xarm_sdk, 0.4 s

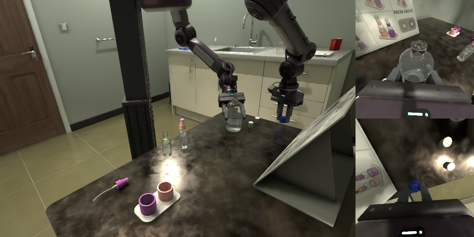R 505 -132 49, 1 -1 -100, -42 91 -1, 27. L 301 -113 67, -9 -88 -47, -100 10 0, 63. Base. Camera 21 -882 436, 4 91 -42, 100 -7 -6
right.set_servo_cartesian([504.9, -131.7, 48.6, -179.5, 0.2, -155.0])
right.set_gripper_position(205)
left.set_servo_cartesian([301.0, -112.9, 67.0, 179.7, -61.8, -95.4])
left.set_gripper_position(489)
base.move(0.0, 0.0, 0.0)

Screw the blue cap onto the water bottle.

right.set_servo_cartesian([437.8, -121.3, 100.9, -179.7, 0.0, -118.3])
right.set_gripper_position(143)
left.set_servo_cartesian([300.9, -112.6, 67.2, 179.8, -61.8, -95.4])
left.set_gripper_position(413)
base.move(0.0, 0.1, 0.0)
